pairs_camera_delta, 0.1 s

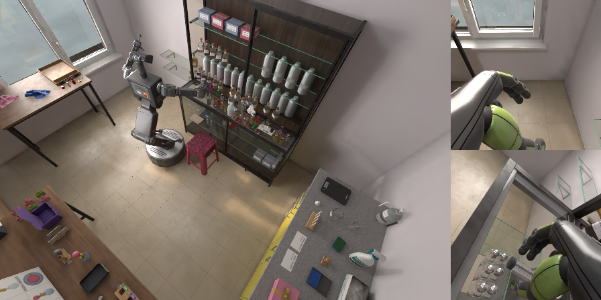R -315 -676 2452, -1 53 85, -72 -59 37, 36, tips 15 22 124, 24 72 125, 6 72 125, -10 40 66, -21 39 60. L -993 -1176 2407, 20 2 98, 94 29 -20, 62, tips 15 -8 124, 24 -85 125, 7 -85 125, -10 -40 66, -21 -39 59. Base. Camera 1688, 4 -56 -83

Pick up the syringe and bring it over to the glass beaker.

R: position x=-1 y=+3 z=+4 grip=+1 thumb thumb_x=+0 thumb_y=+0 thumb_z=+0 index index_x=+0 index_y=+0 index_z=+0 middle middle_x=+0 middle_y=+0 middle_z=+0 ring ring_x=+0 ring_y=+0 ring_z=+0 little little_x=+0 little_y=+0 little_z=+0 | L: position x=+0 y=+0 z=+0 thumb thumb_x=+0 thumb_y=+0 thumb_z=+0 index index_x=+0 index_y=+0 index_z=+0 middle middle_x=+0 middle_y=+0 middle_z=+0 ring ring_x=+0 ring_y=+0 ring_z=+0 little little_x=+0 little_y=+0 little_z=+0 | base forward=+0 left=+0 turn_left=+0.0
